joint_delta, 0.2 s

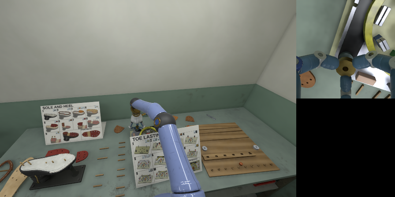R joints 3 67 33 51 -34 66 -148, 691 114 88, 6 0 -100, -99 13 -6, 24, tips 0 -19 131, 17 10 132, -17 11 132. Torso joints 583. Base. Camera 28 137 807, 82 -14 -56, -16 -99 0

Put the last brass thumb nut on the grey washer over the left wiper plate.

R499505499500499495500485t500505497i493497496m509496495
